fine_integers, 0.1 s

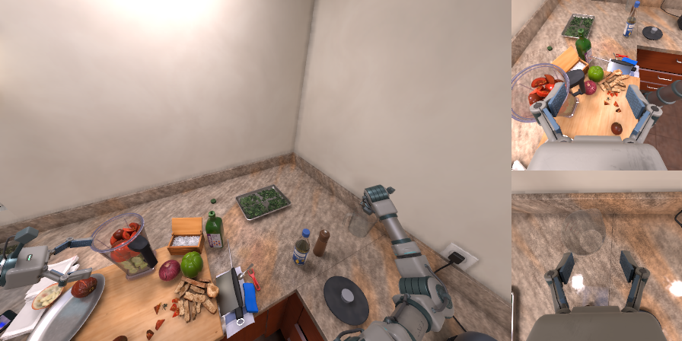R 348 -792 229, 11 -54 -84, -99 -10 -6, 77. L 501 268 396, 19 -82 -54, -98 -21 -4, 96. Base. Camera 70 -39 863, 75 -35 -56, -42 -91 0
34758,-79178,22867,20050,-18459,6561,7698,50124,26825,39566,18000,-14930,10233,9600,0,0,0

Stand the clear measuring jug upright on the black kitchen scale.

34835,-80935,19245,19966,-18436,6564,7698,50145,26829,39551,18000,-14926,10231,9600,4,3,0
